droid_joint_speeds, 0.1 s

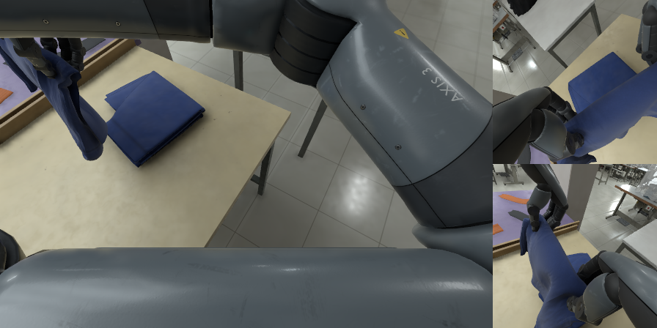R joints 106 -2 -64 74 70 -84 106, 440 349 314, -20 33 -92, 98 1 -21, 4, tips 16 41 121, 25 62 124, 6 61 124, -13 57 121. L joints 64 86 -42 79 99 -96 -25, 553 489 315, -30 25 -92, -74 54 39, 4, tips 17 -40 122, 25 -60 125, 6 -61 125, -13 -56 121. Torso joints 628. Base. Head 0 62. Camera 115 1 563, 47 0 -88, 0 -100 0

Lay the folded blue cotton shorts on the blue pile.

[0.09, 0.13, -0.26, 0.06, 0.20, 0.23, 0.06, 1.00, 0.000, 0.000, 0.000, 0.000, 0.000, 0.000, 0.000, 0.000, 0.000, 0.000, 0.000, 0.000, 0.02, -0.12, -0.07, -0.09, -0.07, -0.01, 0.09, 1.00, 0.000, 0.000, 0.000, 0.000, 0.000, 0.000, 0.000, 0.000, 0.000, 0.000, 0.000, 0.000, 0.012, 0.000, 0.000, 0.00, 0.00, 0.00]
